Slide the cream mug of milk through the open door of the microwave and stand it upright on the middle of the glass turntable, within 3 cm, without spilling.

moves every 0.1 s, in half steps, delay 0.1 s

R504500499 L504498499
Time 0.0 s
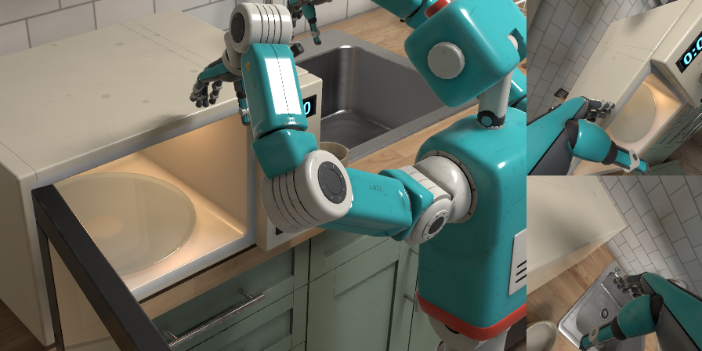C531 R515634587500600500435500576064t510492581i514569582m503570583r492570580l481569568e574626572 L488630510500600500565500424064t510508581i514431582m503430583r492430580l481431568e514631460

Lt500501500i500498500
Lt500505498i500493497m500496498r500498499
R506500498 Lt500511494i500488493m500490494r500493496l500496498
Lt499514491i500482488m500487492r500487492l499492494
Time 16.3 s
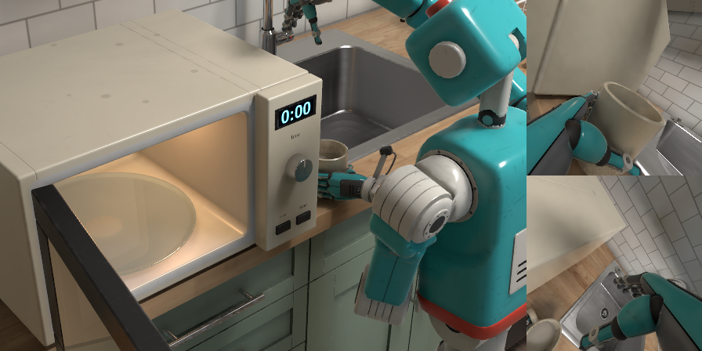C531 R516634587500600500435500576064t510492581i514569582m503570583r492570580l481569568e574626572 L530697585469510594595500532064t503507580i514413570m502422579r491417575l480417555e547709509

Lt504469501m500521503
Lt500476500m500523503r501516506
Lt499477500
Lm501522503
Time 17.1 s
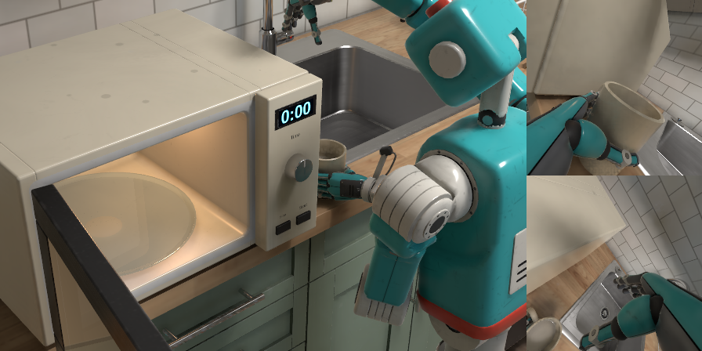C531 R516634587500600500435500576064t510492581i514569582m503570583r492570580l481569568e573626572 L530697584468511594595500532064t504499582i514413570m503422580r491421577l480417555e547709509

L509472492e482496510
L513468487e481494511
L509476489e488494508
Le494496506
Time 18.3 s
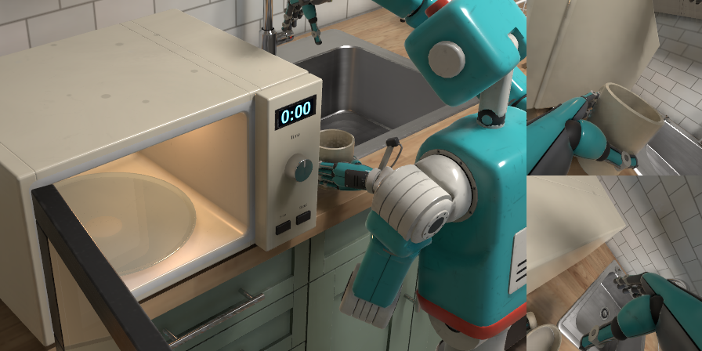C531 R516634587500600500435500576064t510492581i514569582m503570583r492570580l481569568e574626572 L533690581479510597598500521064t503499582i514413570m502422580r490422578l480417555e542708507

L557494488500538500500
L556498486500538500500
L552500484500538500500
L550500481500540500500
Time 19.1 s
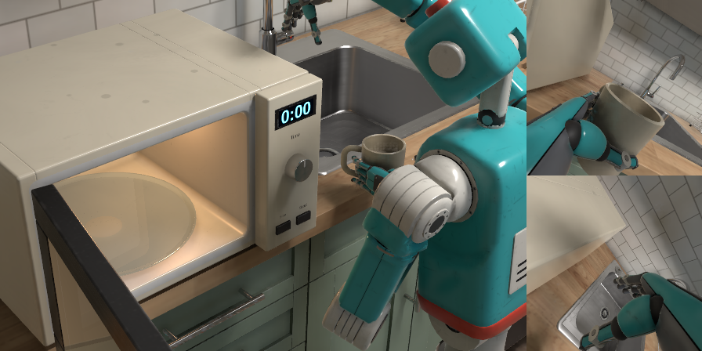C531 R516634587500600500435500576064t510492581i514569582m503570583r492570580l481569568e574626572 L555690575534511593594500466064t503500582i514413570m502422580r490422578l480417555e535709497

L522514461500538500500
L512522451501538502500
L495534436503530501500
L479546422502520499500
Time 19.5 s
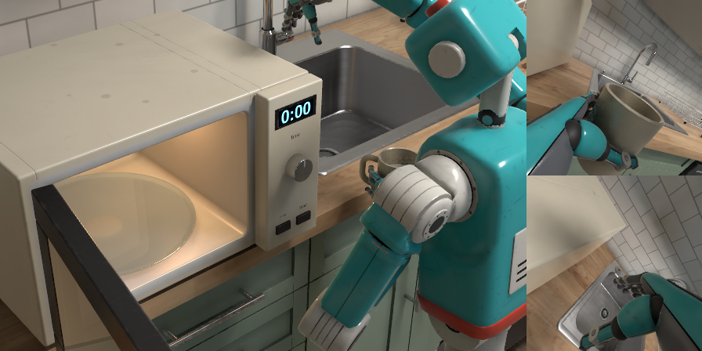C531 R516634587500600500435501576064t510492581i514569582m503570583r492570580l481569568e574626572 L560693567559510580581501441064t503500582i514413570m502422580r490422578l480417555e525705488

L467548423498504501500
L465544430498490501500e500460418
L464536428498480501500e504458427
L465528420498476501500e498450436
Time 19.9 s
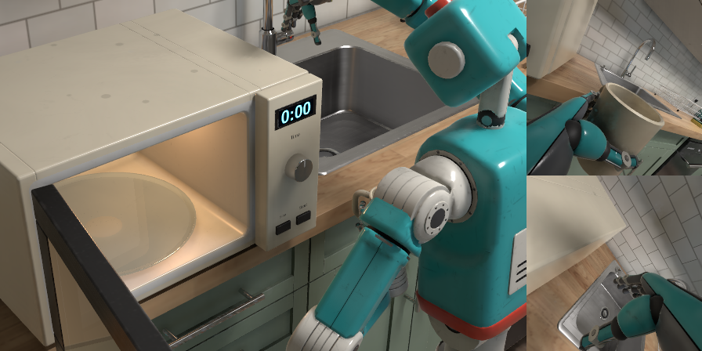C531 R515634586500600500435500576064t510492581i514569582m503570583r492570580l481569568e574626572 L554703551563510577578500437064t503500582i514413570m502422580r490422578l480417555e522696468

L461516410500476500500
L453504406503478501500
L441492409503482501500
L431482416503482501500
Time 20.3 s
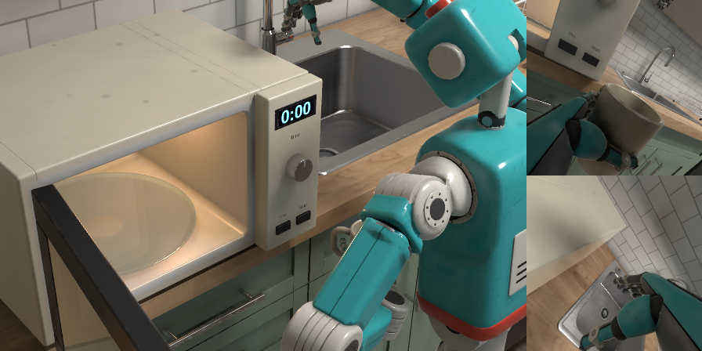C531 R516634587500600500435500576064t510492581i514569582m503570583r492570580l481569568e573627572 L545707533550511586587499450064t503500582i514413570m502422580r490422578l480417555e519682455

L424470426503482501500
L418462435503482501500
L414452447503482501500
L413444457501482502500
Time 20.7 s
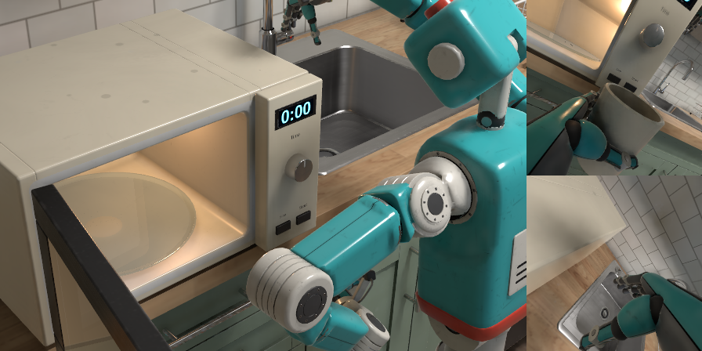C531 R515634587500600500435500576064t510492581i514569582m503570583r492570580l481569568e574627572 L529703517540511591592499460064t503500582i514413570m502422580r490422578l480417555e508661457

L412438470502480503500
L410434481504480502500
L410432496503480501500
L410432510503480501500
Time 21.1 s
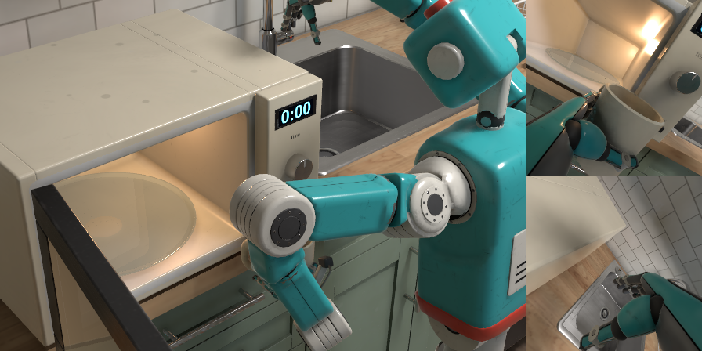C531 R515634587500600500435500576064t510492581i514569582m503570583r492570580l481569568e574627572 L509691510528512595596500472064t503500582i514413570m502422580r490422578l480417555e504641468

L409436525504478502500
L409442537504478502500
L412444545504478502500e521464510
L415444550504478502500e521478488
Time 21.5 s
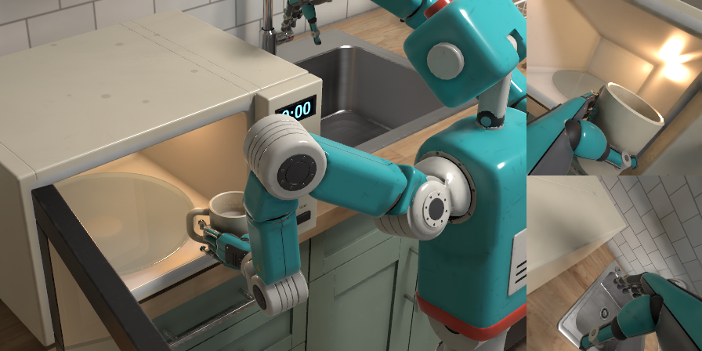C531 R515634587500600500435500576064t510492581i514569582m503570583r492570580l481569568e574627572 L489679515514512598599499486064t503500582i514413570m502422580r490422578l480417555e508626475

L420446549501476502500e516494474
L424450549501474502500e505504482
L430464547501472502500e487512509
L435484544504472502500e471520529
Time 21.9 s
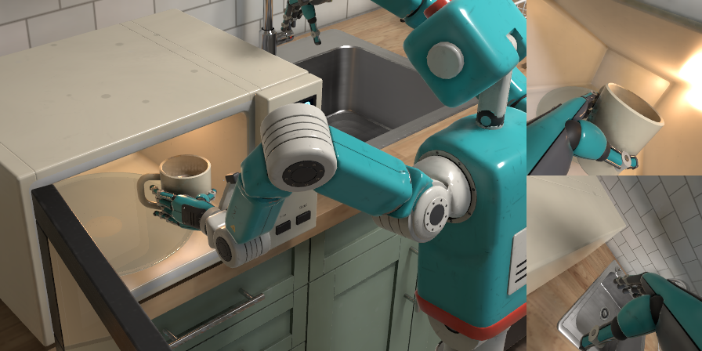C531 R515634587500600500435500576064t510492581i514569582m503570583r492570580l481569568e574626572 L471669525498512599600500502064t503500582i514413570m502422580r490422578l480417555e512623472

L437504535504474502500e464530536
L437516528501476502500e462538537
L435522522501480502500e464542539
L434522520501482502500e465544545
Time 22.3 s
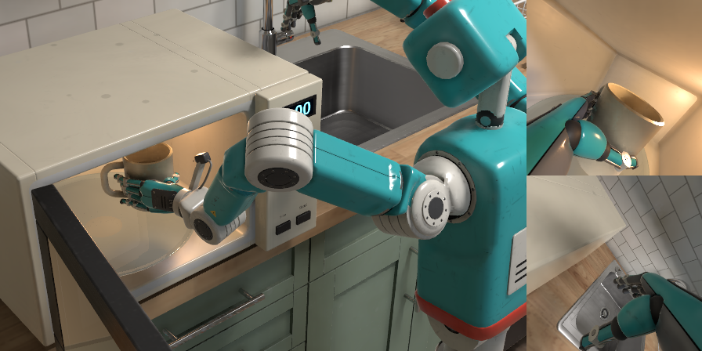C531 R515634587500600500435501576064t510492581i514569582m503570583r492570580l481569568e574626572 L457670534481511597598499519064t503500582i514413570m502422580r490422578l480417555e506628479

L435526518502484503500e469548547
L442530515502484503500
L458530509501486502500
L473526503501488502500
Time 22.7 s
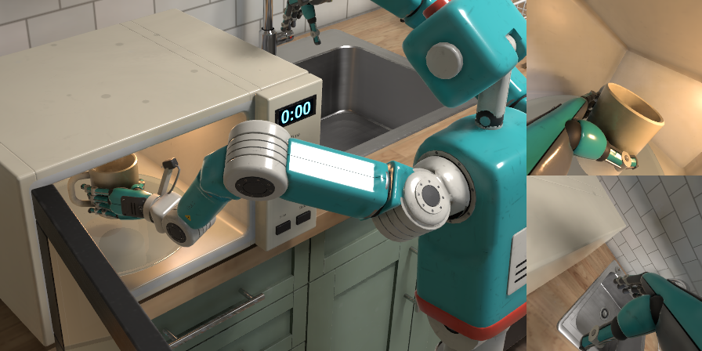C531 R515634587500600500435500576064t510492581i514569582m503570583r492570580l481569568e574626572 L443677538471511595596500530064t503500582i514413570m502422580r490422578l480417555e499637487

L484518498501490502500e490532514
L493512497e492528506
L499510496501496502500
L502508496
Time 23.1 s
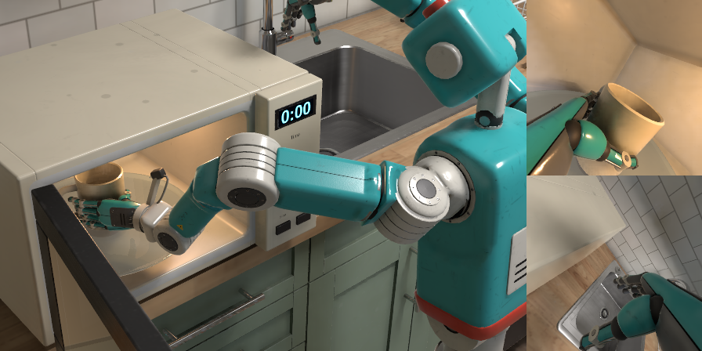C531 R515634587500600500435500576064t510492581i514569582m503570583r492570580l481569568e574626572 L438682539465511593594499535064t503500582i514413570m502422580r490422578l480417555e497643490

L503504498
hold
hold
hold
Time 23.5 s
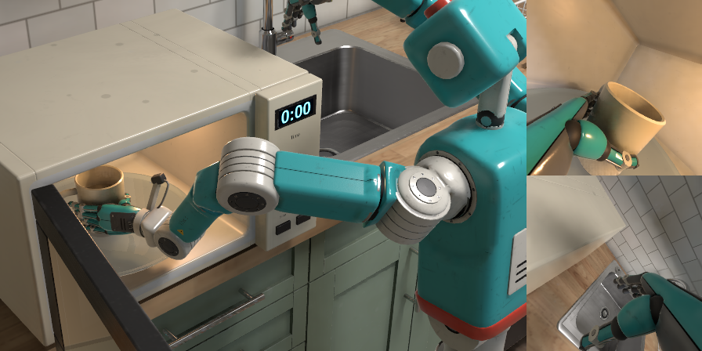C531 R516634587500600500435500576064t510492581i514569582m503570583r492570580l481569568e574626572 L438684539464510593593500536064t504500582i514413570m503423580r492422578l480417555e497645491

Lt500487501m500510502r500507503
L503498498t499500500m500499500r500499500l500499500
L508498490500498500500t500502499m500498498r500498498l499499498
L514498478t499504498m500496497r500496497
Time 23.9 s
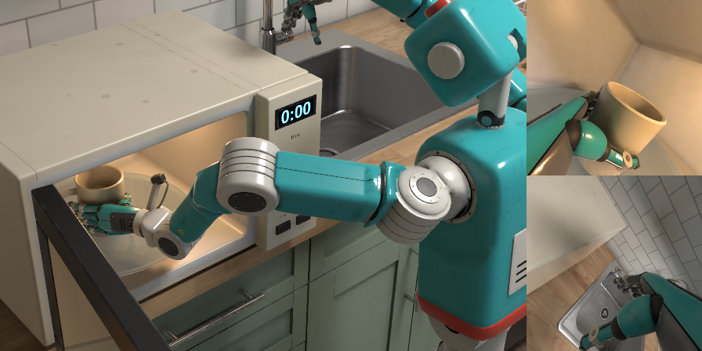C531 R515634587500600500435500576064t510492581i514569582m503570583r492570580l481569568e574626572 L438684539464510593593500536064t504501581i514413570m503422580r492422578l480417555e497645491

L526498456500494500500t500510495m500488489r500492493l500499499
L537496441501490502500t503517492m499490491r500490492
L551496446509484506500t505516493m499494494r500494494
L560494457518480509500t505512494r500497496e504506471
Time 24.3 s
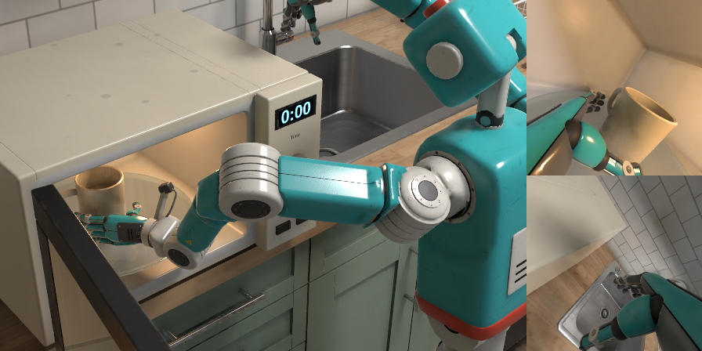C531 R515634587500600500435500576064t510492581i514569582m503570583r492570580l481569568e574626572 L442684531460510591591500541064t505511578i514413570m503412572r492414572l479416553e498643483

L572492464523476509500t505507495m500501500e504512471
L579492466523476509500t502504496r500500499e508526454
L575492464521480505500t501503498e512540443
L566492465517484503500e514534452
